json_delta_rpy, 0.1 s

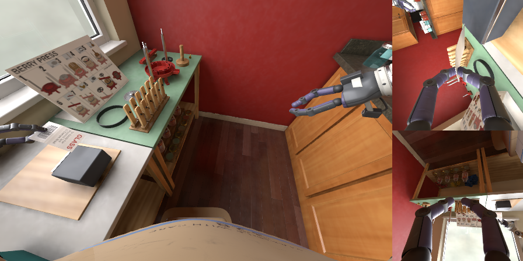R 399 -301 1047, 38 51 -77, -83 56 -4, 13, tips 0 -15 146, 0 15 147. L 362 507 974, 50 -80 -33, 5 41 -91, 0, tips 0 6 145, 0 -6 146. Base. Head 0 52. Camera 100 1 1312, 62 0 -79, 0 -100 0

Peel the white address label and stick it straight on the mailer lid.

{"right": {"grip": 0.11}, "left": {"position": {"x": 5.0, "y": -4.5, "z": 5.9}, "rotation": {"roll": -0.1, "pitch": 0.2, "yaw": 0.2}}}
